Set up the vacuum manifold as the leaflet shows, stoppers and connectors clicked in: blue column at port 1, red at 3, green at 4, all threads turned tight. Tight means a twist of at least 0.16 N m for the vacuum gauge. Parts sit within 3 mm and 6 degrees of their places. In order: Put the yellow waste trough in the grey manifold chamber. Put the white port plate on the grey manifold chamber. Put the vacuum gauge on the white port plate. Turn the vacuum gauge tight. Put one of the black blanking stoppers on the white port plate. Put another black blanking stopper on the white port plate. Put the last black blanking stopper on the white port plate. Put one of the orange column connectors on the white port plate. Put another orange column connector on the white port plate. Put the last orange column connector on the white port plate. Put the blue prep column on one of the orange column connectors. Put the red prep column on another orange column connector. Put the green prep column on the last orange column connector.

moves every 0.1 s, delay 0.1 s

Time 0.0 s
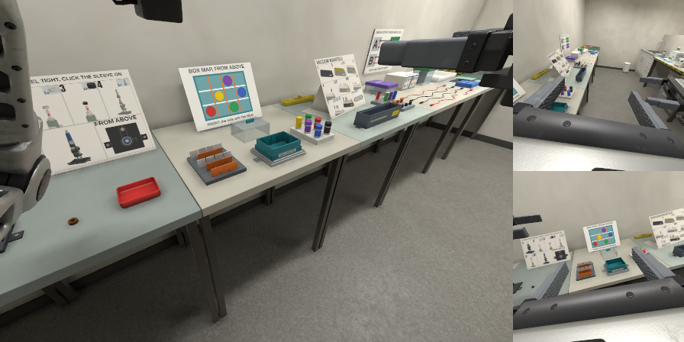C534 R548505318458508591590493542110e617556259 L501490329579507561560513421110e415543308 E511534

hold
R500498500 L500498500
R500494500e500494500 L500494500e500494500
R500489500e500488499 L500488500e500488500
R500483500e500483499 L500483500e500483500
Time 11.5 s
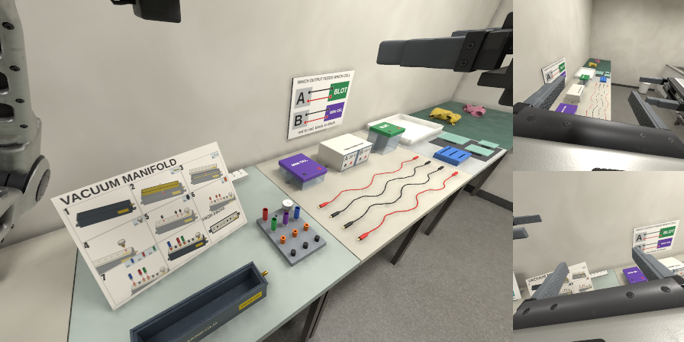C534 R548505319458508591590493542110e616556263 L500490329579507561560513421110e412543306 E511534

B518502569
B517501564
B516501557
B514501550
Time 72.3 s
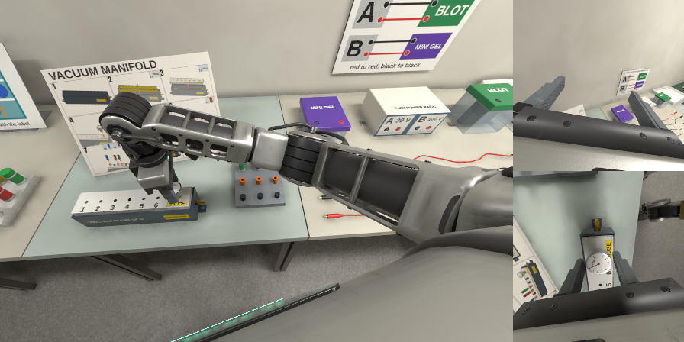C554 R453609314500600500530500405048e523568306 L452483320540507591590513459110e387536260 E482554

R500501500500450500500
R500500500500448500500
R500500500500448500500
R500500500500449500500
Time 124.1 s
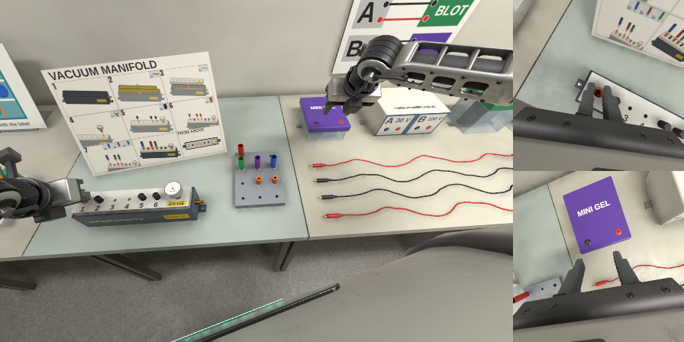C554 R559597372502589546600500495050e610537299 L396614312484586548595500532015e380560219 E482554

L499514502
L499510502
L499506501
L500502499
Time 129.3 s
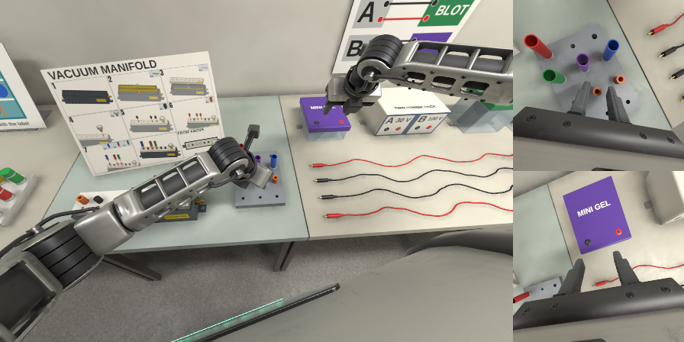C554 R559597371502589545600500495050e611536298 L505625335529587540581500442024e431579269 E482554

L500509500
L500503500
hold
L500500500500500500476
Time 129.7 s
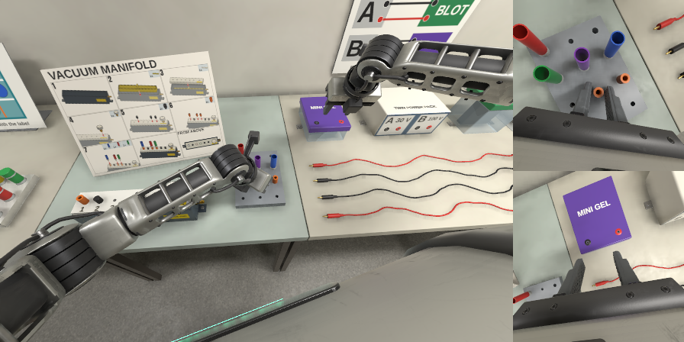C554 R559597371502589545600500495050e611537298 L505629335529587540581500442024e432581268 E482554

hold
hold
hold
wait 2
L500488500
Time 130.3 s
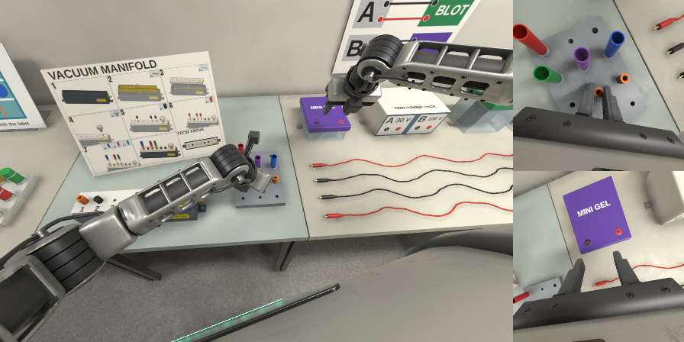C554 R559597371502589545600500495050e611536298 L505629335529587540581500442015e432581268 E482554

L497478500
L482475499500497500500
L466476498500494500500
L455476498500490500500
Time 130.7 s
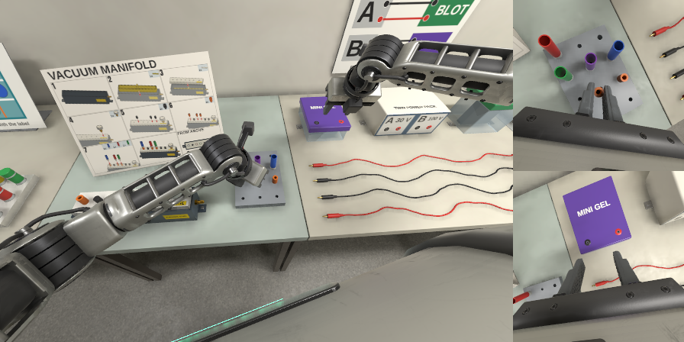C554 R559597371502589545600500495050e611536298 L497619334527587542584500446015e425578268 E482554

L451476498500487500500
L449477498499485500500
L447478497499484500500
L447479496500483500500
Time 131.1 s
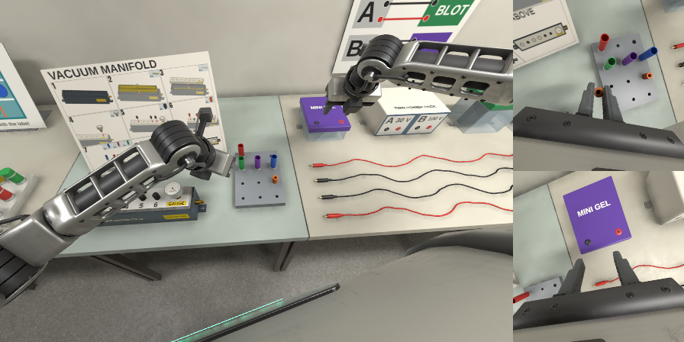C554 R559597371502589545600500495050e611536298 L475608333518587546594500465015e411575262 E482554

L447481495500483501500
L446485493500482501500
L445490489500482500500
L445497484500483500500
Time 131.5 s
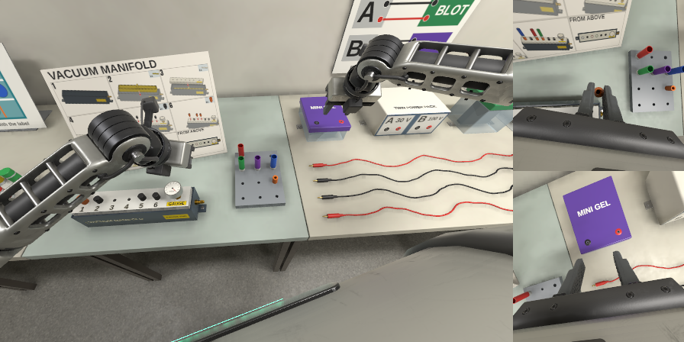C554 R559597371502589545600500495050e611536298 L451602330505587550600500491015e399572253 E482554

L447504481500484500500
L448509478500485500500
L450512476500486501500
L452513476500487501500
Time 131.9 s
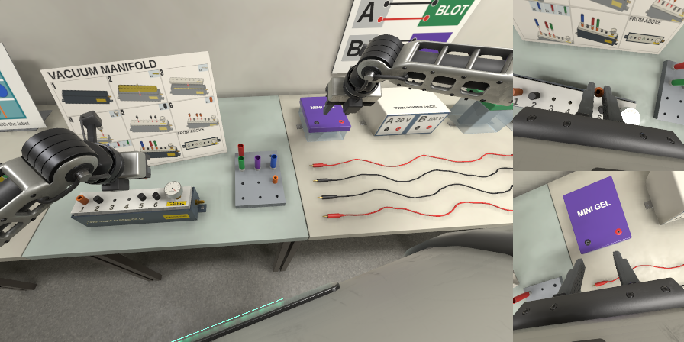C554 R559597371502589545600500495050e611536298 L428605320493587550599500514015e389569237 E482554

L456513478500489500500
L468512483499493500500
L481510490499496500500
L491506496
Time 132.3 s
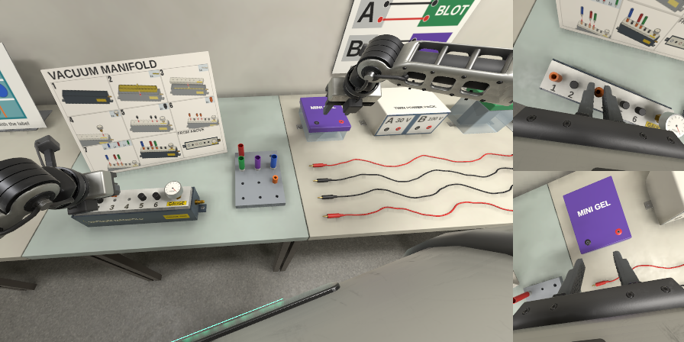C554 R559597371502589546600500495050e611536298 L414610313487587548597500525015e383565226 E482554

hold
hold
L501500500
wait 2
L500502500
L501504500
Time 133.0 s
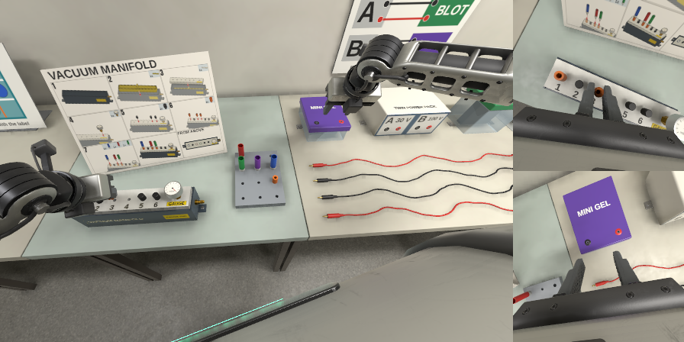C554 R559597371502589545600500495050e611536298 L413610313487587548597500526015e383565225 E482554

L501504500
L500503500
L500504500
L500505500
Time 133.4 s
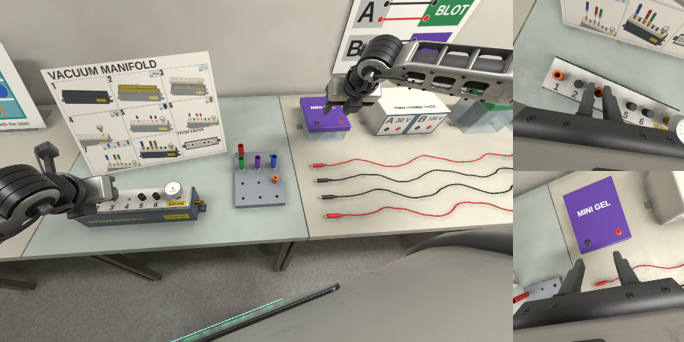C554 R559597371502589545600500495050e611537298 L413612313487587548597500526015e384566225 E482554

hold
hold
L500502500
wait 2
L500506501
L500509501
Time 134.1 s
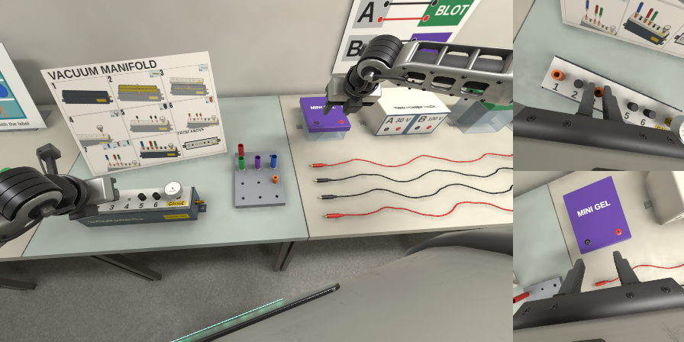C554 R559597371502589546600500495050e611537298 L413613313487587548597500526015e384566225 E482554

L499511502
L499513502
L499511503
L499510502500500500500
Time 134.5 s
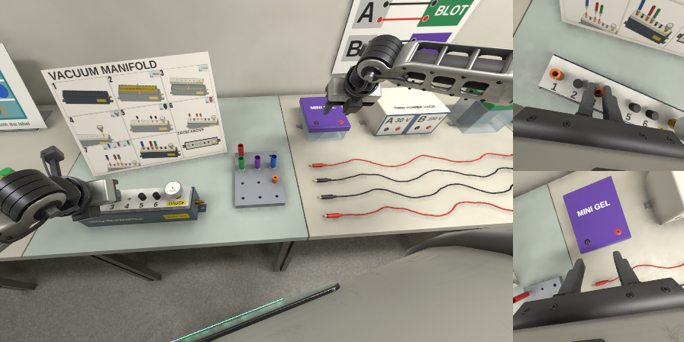C554 R559597372502589546600500495050e610537299 L413614314487587548597500526015e384567225 E482554

L500506501
L500502500
L500499499
L500497499
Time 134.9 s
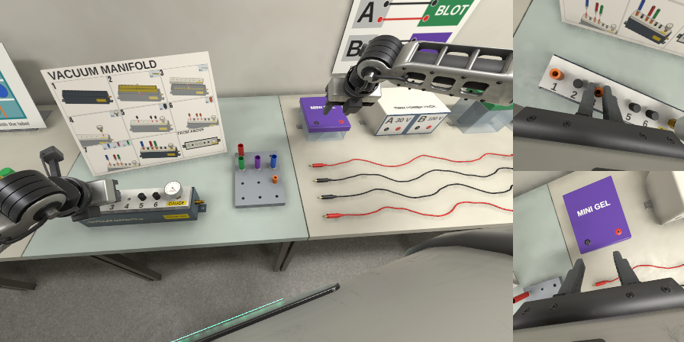C554 R559597371502589545600500495050e611537298 L413614313487587548597500526015e384566224 E482554

hold
hold
hold
L500499500
